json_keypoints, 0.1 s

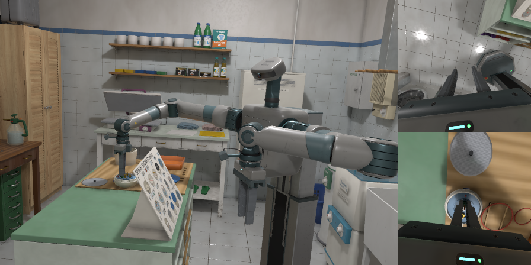R 583 -541 72, 0 0 -100, -53 -85 0, 10. L 437 394 200, 0 0 -100, -17 -99 0, 44. Base. Camera 1033 1199 640, -45 -87 -18, -89 45 5
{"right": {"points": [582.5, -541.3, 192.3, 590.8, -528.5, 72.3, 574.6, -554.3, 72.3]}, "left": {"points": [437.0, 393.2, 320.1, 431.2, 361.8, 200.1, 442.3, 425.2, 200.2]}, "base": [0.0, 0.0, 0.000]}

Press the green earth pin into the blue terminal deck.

{"right": {"points": [582.5, -541.5, 183.5, 588.0, -532.9, 63.5, 577.2, -550.0, 63.5]}, "left": {"points": [437.2, 392.8, 320.2, 431.3, 361.5, 200.2, 442.4, 424.9, 200.3]}}
